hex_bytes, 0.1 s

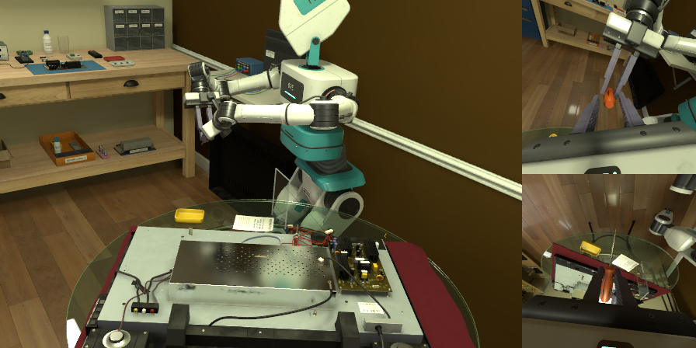R -160 639 1693, 20 82 -53, 93 0 36, 26. L -145 615 1652, -29 58 77, 71 -41 57, 45. Base. Camera 888, 3 42 91, 100 -6 0

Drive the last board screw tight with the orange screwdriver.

800800800800800800FFD7FE80484D800800800A60800800800
